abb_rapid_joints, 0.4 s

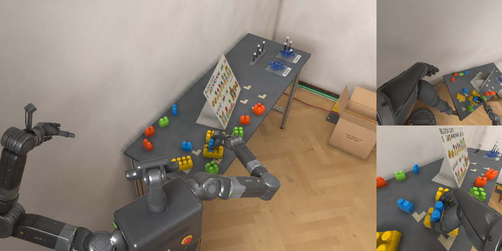R joints -36 58 33 99 66 -38 46, 384 -556 91, 39 41 -82, 72 -69 0, 50, tips 15 13 124, 21 78 126, 4 79 125, -12 72 122, -28 74 109. L joints 110 46 -40 96 101 -103 101, 372 160 637, 0 -81 -58, -93 -21 30, 96, tips 15 12 123, 21 -106 124, 4 -106 125, -13 -107 122, -28 -104 102. Torso joints 380. Base. Camera -576 259 1540, 57 -39 -72, -56 -83 0
T_ROB_R: MoveAbsJ [-35.9,58.3,32.6,98.8,65.7,-37.8,46.1], vmax, fine, tool0;
T_ROB_R: g_MoveTo 50.2;
T_ROB_R: Set_thumb [14.7,13.5,124.5];
T_ROB_R: Set_index [20.6,78.4,125.5];
T_ROB_R: Set_middle [3.7,79.0,125.3];
T_ROB_R: Set_ring [-12.2,71.8,121.8];
T_ROB_R: Set_little [-27.7,73.5,109.3];
T_ROB_L: MoveAbsJ [110.2,45.8,-39.7,96.0,101.2,-103.0,100.6], vmax, fine, tool0;
T_ROB_L: g_MoveTo 96.0;
T_ROB_L: Set_thumb [15.0,12.0,123.1];
T_ROB_L: Set_index [21.1,-105.7,124.2];
T_ROB_L: Set_middle [4.0,-106.2,125.3];
T_ROB_L: Set_ring [-12.6,-106.9,121.5];
T_ROB_L: Set_little [-28.1,-104.4,102.2];
Set_torso [379.6];
Set_base [0.0,0.0,0.0];

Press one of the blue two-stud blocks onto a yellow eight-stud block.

T_ROB_R: MoveAbsJ [-35.6,57.8,31.5,98.1,65.7,-36.7,45.2], vmax, fine, tool0;
T_ROB_R: g_MoveTo 35.3;
T_ROB_R: Set_thumb [15.8,34.4,121.4];
T_ROB_R: Set_index [20.3,65.3,123.6];
T_ROB_R: Set_middle [3.9,72.1,123.6];
T_ROB_R: Set_ring [-12.2,71.7,121.9];
T_ROB_R: Set_little [-27.7,73.3,109.3];
Set_base [-0.1,-0.1,0.0];
